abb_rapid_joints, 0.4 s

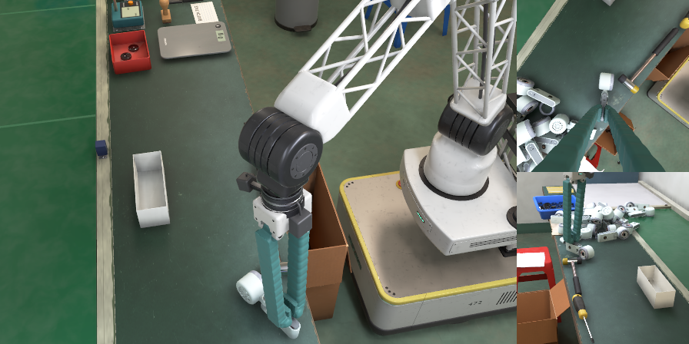R joints -34 23 90 6 67 -89, 711 494 71, -5 9 -100, -86 -52 -1, 3. Torso joints 132. Camera 871 995 1034, -14 -66 -74, -98 19 1
MoveAbsJ [-34.4,23.0,89.8,6.0,66.6,-89.1], vmax, fine, tool0;
g_MoveTo 3.3;
Set_torso [131.8];

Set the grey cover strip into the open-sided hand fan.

g_MoveTo 30.3;
